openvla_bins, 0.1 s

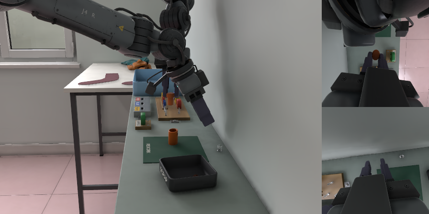R 114 27 782, 47 83 28, 9 27 -96, 30. L 28 -39 841, -5 99 -14, -99 -4 12, 20. Base. Camera 1110, 0 -96 -27

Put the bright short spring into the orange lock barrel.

128 128 128 128 128 128 81 128 128 128 128 128 128 1 128 128 128
